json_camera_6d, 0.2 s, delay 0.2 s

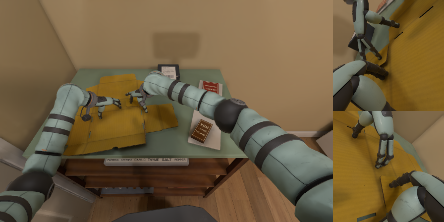R -134 -23 700, -5 68 73, -79 -47 39, 81, tips 13 -10 103, 15 89 104, 4 129 85. L -262 3 683, -9 55 83, -76 50 -42, 81, tips 14 9 103, 18 -89 104, 4 -89 105. Base. Camera 537, 1 -65 -76
{"right": {"position": [-0.134, -0.023, 0.700], "rotation": [-0.609, 0.560, -0.562, -0.792, -0.470, 0.390], "gripper": 0.081, "thumb": [0.013, -0.010, 0.103], "index": [0.015, 0.089, 0.104], "middle": [0.004, 0.129, 0.085]}, "left": {"position": [-0.262, 0.003, 0.683], "rotation": [0.649, 0.664, -0.371, -0.755, 0.503, -0.420], "gripper": 0.081, "thumb": [0.014, 0.009, 0.103], "index": [0.018, -0.089, 0.104], "middle": [0.004, -0.089, 0.105]}, "base": [0.000, 0.000, 0.000]}

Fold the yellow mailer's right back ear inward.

{"right": {"position": [-0.130, -0.033, 0.693], "rotation": [-0.589, 0.577, -0.565, -0.807, -0.453, 0.378], "gripper": 0.081, "thumb": [0.013, -0.010, 0.103], "index": [0.017, 0.089, 0.104], "middle": [0.004, 0.129, 0.086]}, "left": {"position": [-0.262, 0.010, 0.690], "rotation": [0.644, 0.664, -0.380, -0.759, 0.497, -0.419], "gripper": 0.081, "thumb": [0.014, 0.005, 0.104], "index": [0.018, -0.090, 0.104], "middle": [0.005, -0.091, 0.106]}, "base": [0.000, 0.000, 0.000]}
